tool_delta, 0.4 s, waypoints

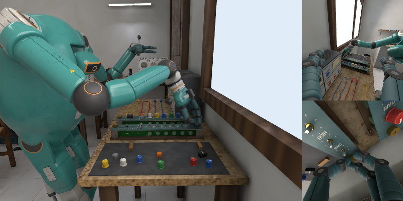R 172 256 658, 50 86 -4, 51 -26 82, 0, tips 0 -11 142, 12 9 144, -12 -6 142. L -50 -26 1102, 28 7 -96, -96 -4 -28, 126, tips 0 75 145, 12 -74 147, -12 -74 147. Base. Camera 314, 0 25 97, 100 2 0

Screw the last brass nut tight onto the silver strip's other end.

R499499506505497511500t500517491i500486494m500491495 L500498501500500500500 B500500500
